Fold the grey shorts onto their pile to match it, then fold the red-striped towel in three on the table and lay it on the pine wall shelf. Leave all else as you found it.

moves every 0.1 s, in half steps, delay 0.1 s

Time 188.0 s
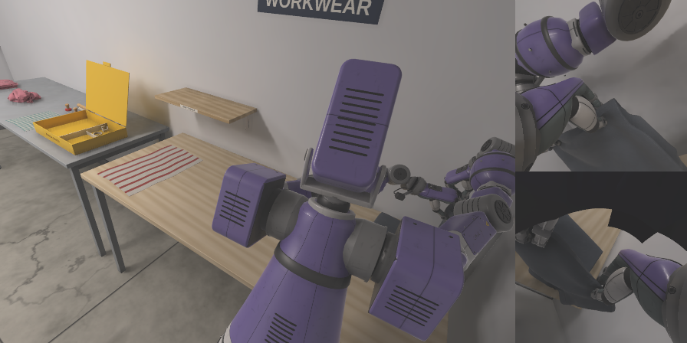C532 R697637449545589496430538561002t520533625i522551626m504549626r487548622e654603382 L671637418554580475429560538004t513461623i520443625m504443625r487445622e558631439

hold
hold
hold
hold
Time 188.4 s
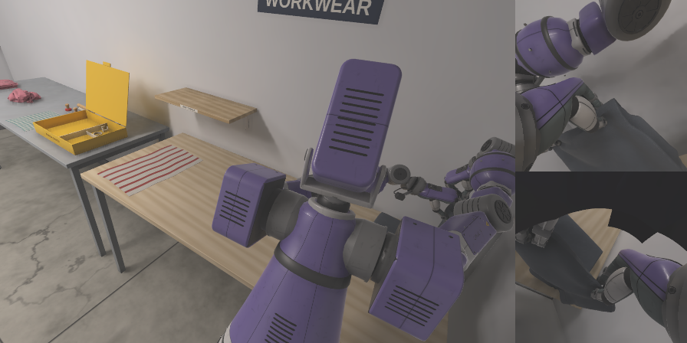C532 R697637449545589496430538561002t520533625i522551626m504549626r487548622e654603382 L671637418554580475429560538004t513461623i520443625m504443625r487445622e558631439

hold
hold
R499504503 L498504501
R497512503 L496510502e495498504
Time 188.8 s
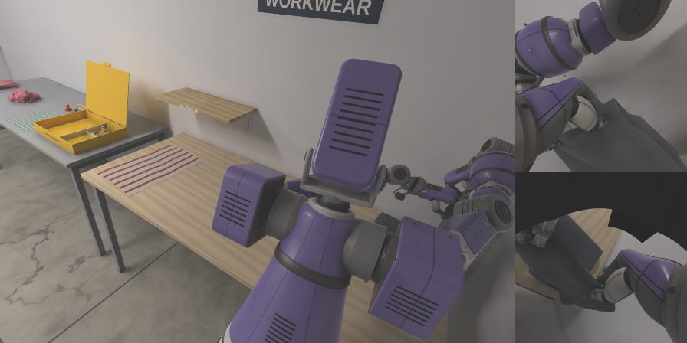C532 R697638449545589496430538561002t520533625i522551626m504549626r487548622e654603382 L671638418554580475429560538004t513461623i520443625m504443625r487445622e558631439

R495520504501500502500 L495520504e492498507
R495524504 L493524505501500502500e490500508
R492532507 L490534508e487504512
R489534509502498499500 L489534509502500504500e486502512
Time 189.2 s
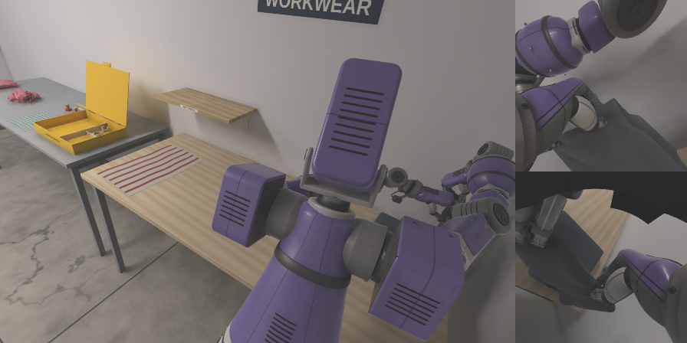C532 R696642450544590496430537561002t520533625i522551626m504549626r487548622e654605382 L670642418554581475429559538004t513461623i520443625m504443625r487445622e556631440

R487538510503498501500 L487536510502498506500e486498514
R487536512 L485534510502498506500e484494515
R484532513502500504500 L484532513502500506500e485490517
R479534517502498504500 L479532517503500507500e483490518
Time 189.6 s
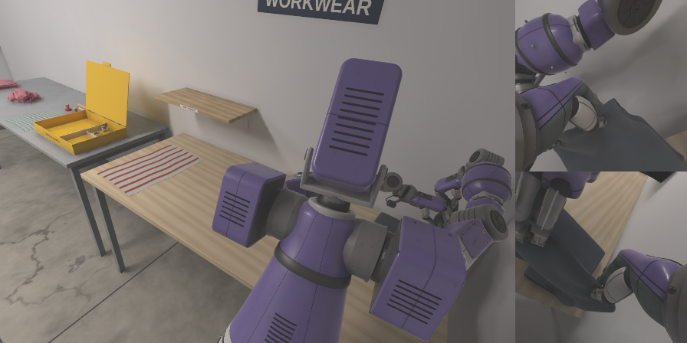C532 R693649452543590497429535561002t520533625i522551626m504549626r487548622e654611381 L667649421551583477427556538004t513461623i520443625m504443625r487445622e553631443

R479532517503498503500 L479532517503498507500e483496516
R477530518503498503500 L477530518503498507500e484500513
R479530517 L479530517503500507500e485504510
R477530518503500503500 L478530520503500507500
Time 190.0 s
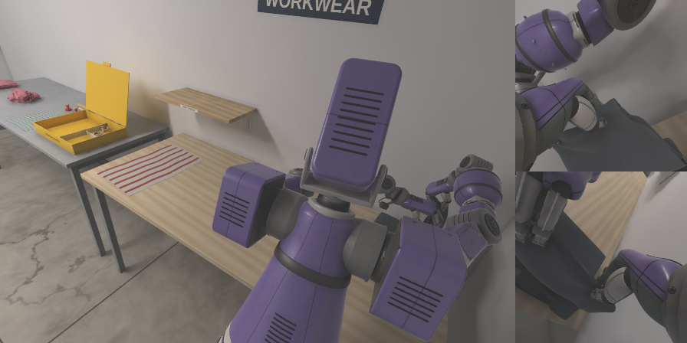C532 R688656456541591499428533561002t520533625i522551626m504549626r487548622e653615382 L663656424547586479423551539004t513461623i520443625m504443625r487445622e550630446

R478530520503498503500 L477530518503500507500
R478528520503498503500 L477528518503500507500
R475528519503498503500 L477528518503498507500
R475528519503500503500 L477526518504498509500
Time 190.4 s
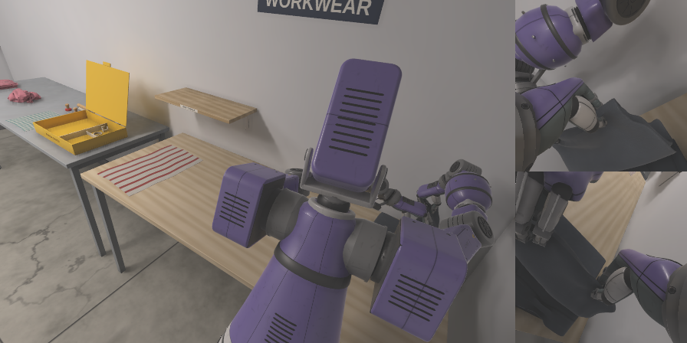C532 R683663460539592502427530561002t520533625i522551626m504549626r487548622e651619383 L658663429542589481421546540004t513461623i520443625m504443625r487445622e547631448

R475528519502500504500 L475526519502500510500
R478528520502498504500 L476526521501500508500
R476528521503498503500 L476528521503498507500
R475528519503498503500 L476526521503498507500
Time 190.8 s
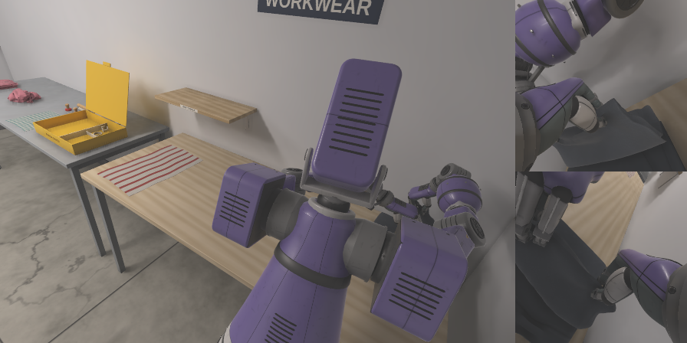C532 R678668464536593503425527561002t520533625i522551626m504549626r487548622e649622385 L653668433537591483418541540004t513461623i520443625m504443625r487445622e543632449

R475528519503500503500 L477526518504500509500
R475526519503498503500 L477526518504500509500
R476528521503498503500 L476526521504500509500
R478526520504498505500 L476526521504500509500
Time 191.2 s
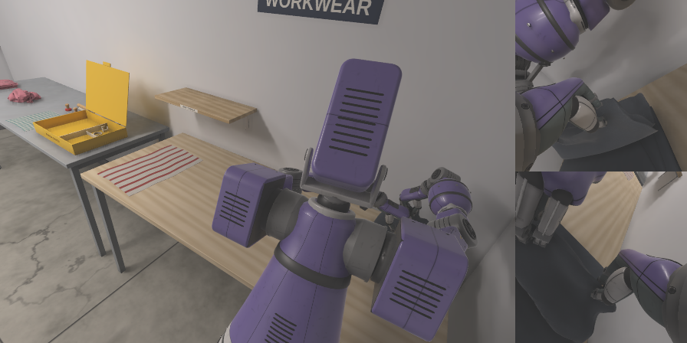C532 R673674468534594506424524561002t520533625i522551626m504549626r487548622e647625387 L648674437531594485415535541004t513461624i520443625m504443625r487445622e541633451

R476526521504498505500 L478526520504498509500
R477526518 L476526521505498511500
R479524517503500503500 L479524517504500509500
R482518514503500503500 L484518513503500507500
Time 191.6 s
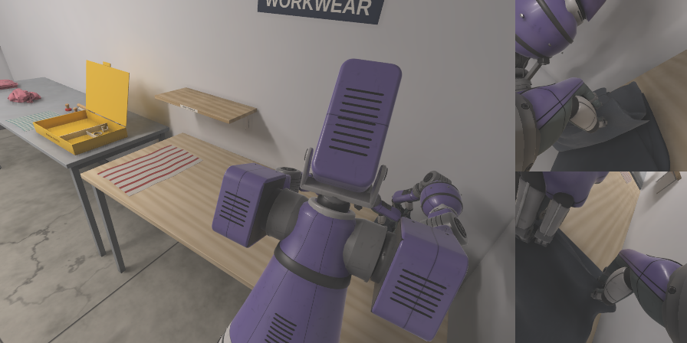C532 R668680472532594508423521561002t520533625i522551626m504549626r487548622e643627390 L642680441525596488413528541004t513461624i520443625m504443625r487445622e538633452

R487514510 L487514510502500506500
R490510508501498502500 L490510508502500504500
hold
hold
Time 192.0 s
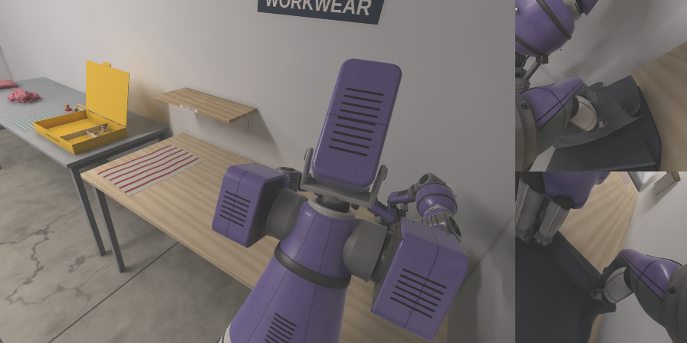C532 R665683474530595510423518561002t520533625i522551626m504549626r487548622e641628392 L640683443522597489412524542004t513461624i520443625m504443625r487445622e537633452

hold
R498504501 L498502501501500502500
R495506504 L495504504
R493508505 L493508505501500502500
R492510507503500501500 L490510508
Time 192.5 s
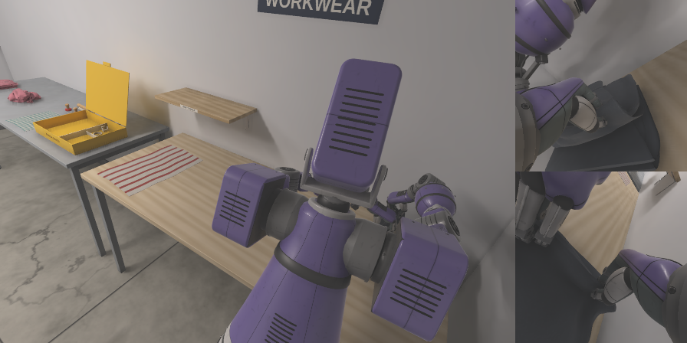C532 R665683475530595510422518560002t520533625i522551626m504549626r487548622e640628393 L639683444521597489412523542004t514461624i520443625m504443625r487445622e537634452

R489514509 L489514509502500504500
R487516510 L487516510
R486516512501500502500 L487516510502500506500
R486518512502498504500 L486516512502498506500
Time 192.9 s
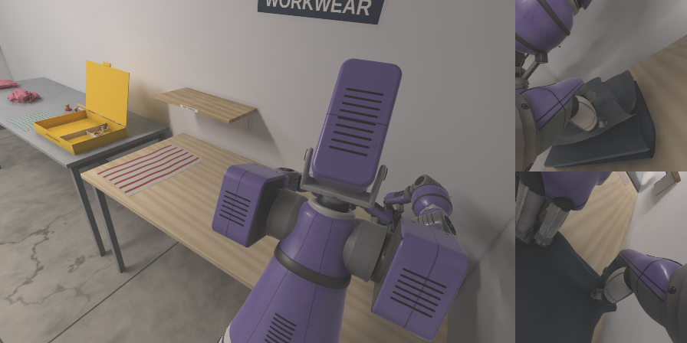C532 R663686476529595511422517561002t520533625i522551626m504549626r487548622e638629394 L637686445519598490412522542004t514461624i520443625m504443625r487445622e536634452

R487514512 L487512512504498505500
R490512508 L489512509502500504500
R492508507503500501500 L492508507502500504500
R493506505 L493508505
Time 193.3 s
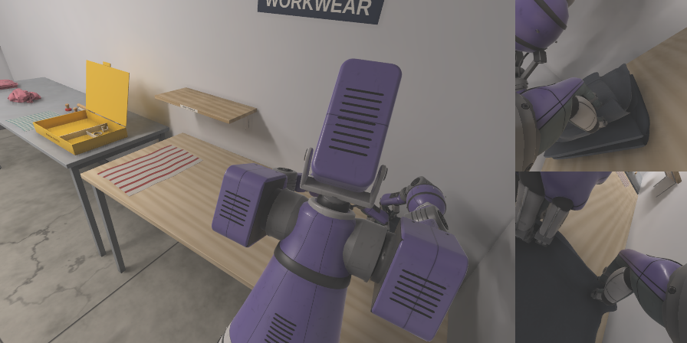C532 R660689479528595511422516560002t520533625i522551626m504549627r487548622e635627398 L634688447516598492411518542004t514462624i520443625m504443625r487445622e535635453

R497506503
Ri497480491
L499502503
hold
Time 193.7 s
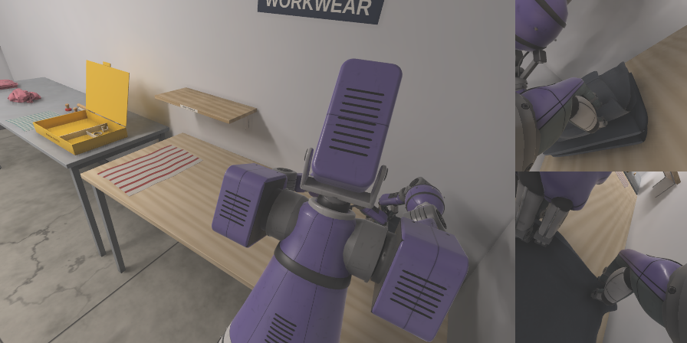C532 R659689479527595512422515560002t520533625i522551626m504549627r487548622e634627398 L634689448515599492411517542004t514462624i520443625m504443625r487445622e534635453

Rt500534485
hold
Rt499531487i498483492m500491494r500501500 Lt505474488i500515493m500508496r501503498
R497500503t497514495i500498499m500504498r499511501 L497498503t503490496i501503498m500499499r501495500
R495498504t496493500i500516501m500520499r499521501 L495496504t502511500i501488500m500488500r501486500
R495496504t495484500i499521500m501527501r500522500 L496496506t501520501i501483500m500485500r500482500
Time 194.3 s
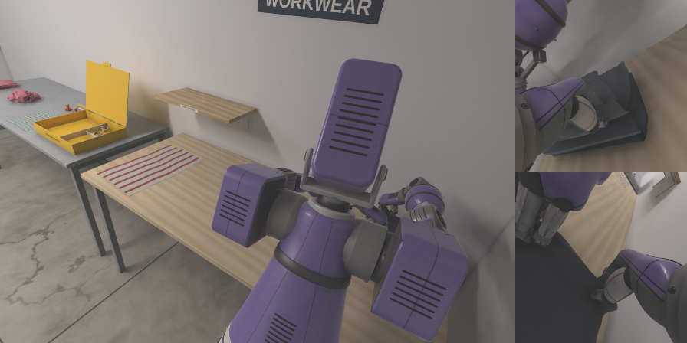C532 R659689479527595512422515560003t519533625i522552626m502550626r487550622e634627398 L634689448515599492411517542005t514462624i520443625m504442625r487443622e534635453

R495494504t496482500i499520499m501521499r501515499 L497494503t500522501i501482500m500484500r500485500
R497494503i499514498m501510499r501509499 L497494503t500514500i500490500m500491500
R497496503t500496499i500506499r500505499 L496494502t500504500i500497500
R495496504t501501500i500501500m500499500 L495496504
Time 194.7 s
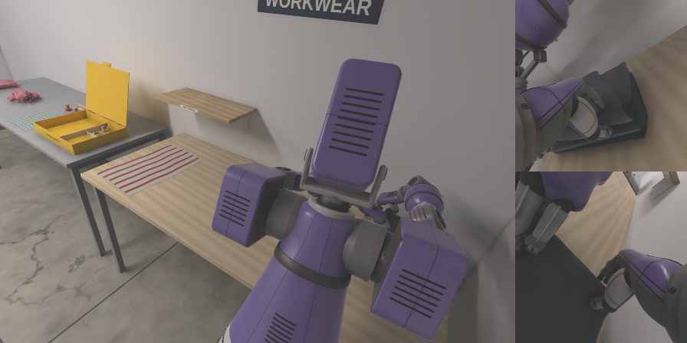C532 R658688480527595512421514560043t514517625i521574626m504576626r487573622e634627398 L633688449515599492411517542043t515482624i521424625m504425625r487425622e533634453

R495496504 L495496504
R495498504r500501500 L495498504t500499500
R495498504 L495498504
R493498505 L493498505
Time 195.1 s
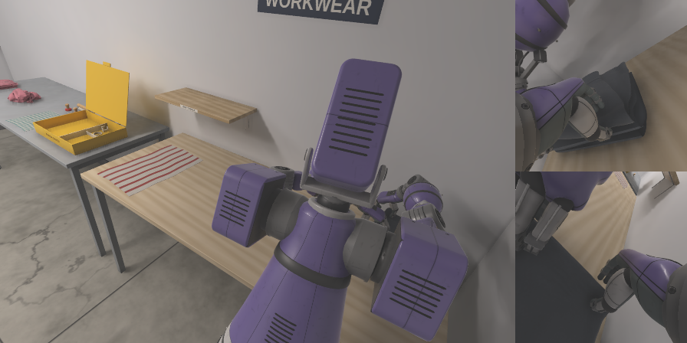C532 R657688481527595512422514560042t515518624i521575626m504575625r487575621e633627399 L632687450515599492411517542043t515482624i521424625m504424625r488425622e532634454

R493498505 L493498505
R493498505 L495498504
R495498504 L495498504
R495498504 L495498504
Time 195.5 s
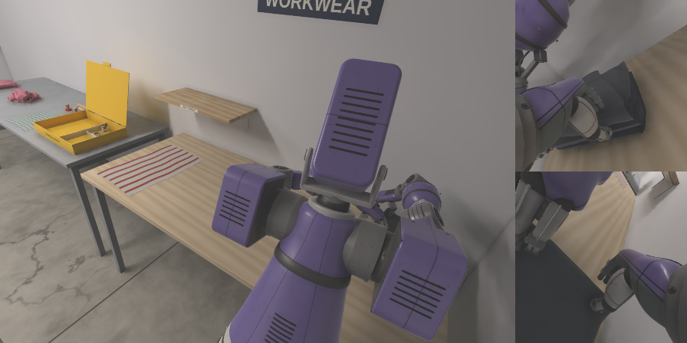C532 R656687482527595512422514560042t515518625i521575626m504575625r487576621e632626399 L630687451515599492411517542043t515482624i521424625m504424625r488425622e531634454

R495500504 L495498504
Le499492503
R498500501
hold
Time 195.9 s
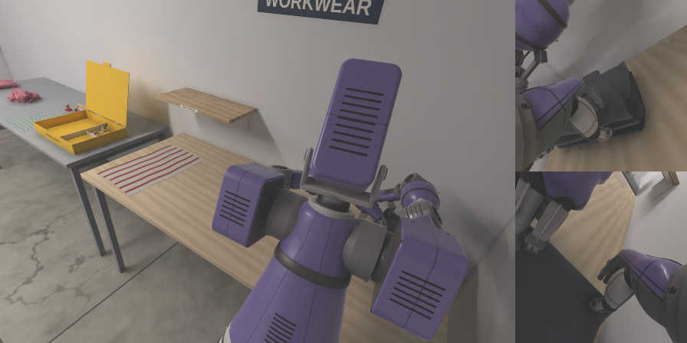C532 R655687483527595512422514560042t515518625i521575626m504575625r487576621e631625401 L629687452515599492411517542043t515482624i521424625m504424625r488425622e530633455

hold
hold
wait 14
R491500506501500497500 L492500507
R482500509507500495500 L484500513
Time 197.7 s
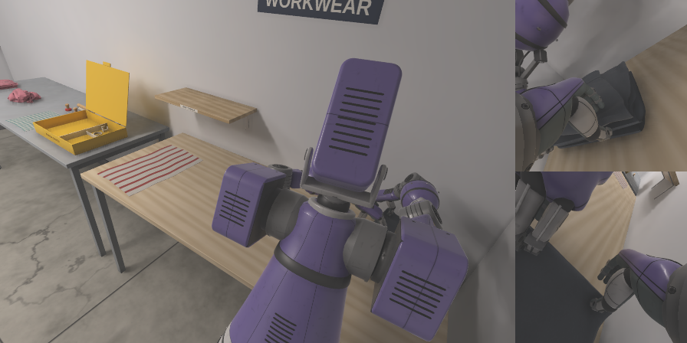C532 R655687483527595512422514560042t515518625i521575626m504575625r487576621e631625400 L629687452515599492411517542043t515482624i521424625m504424625r488425622e530633455

R471500514510500492500e527544465 L474500521
R465496514511500491500e521538468 L469496524
R455488516509500494500e511524480 L457484526
R453476513e505510491 L449474523
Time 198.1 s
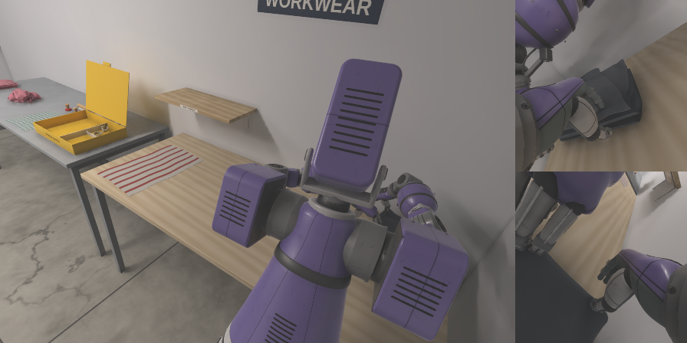C532 R649687486532593518422515561042t515518625i521575626m504575625r487576621e635633395 L625687456515599492411517542043t515482624i521424625m504424625r488425622e526633456

R452466504502500499500 L443466519
R457458496 L443458514
R464464485499504503500 L444464510501494502500
R468470479498510505500 L445474509499488503500
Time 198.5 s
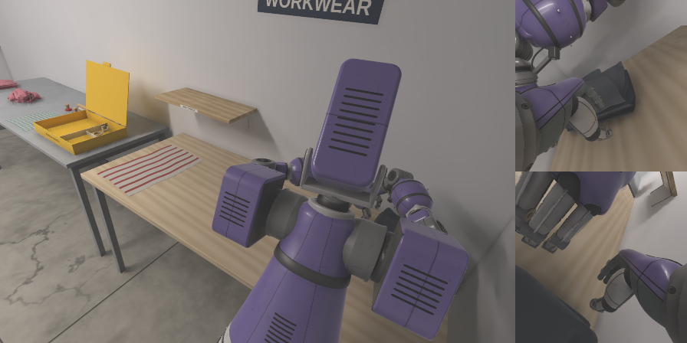C532 R639679487533592520423515562042t515518625i521575626m504575625r487576621e638635391 L612679460515599493411517541043t515482624i521424625m504424625r488425622e511629460

R471476471497516510500 L444482506499480503500e434474507
R470478465496520512500 L443484504500474504500
R471480460496522512500 L442486500500472504500
R467484455496522510500 L441488498500472504500
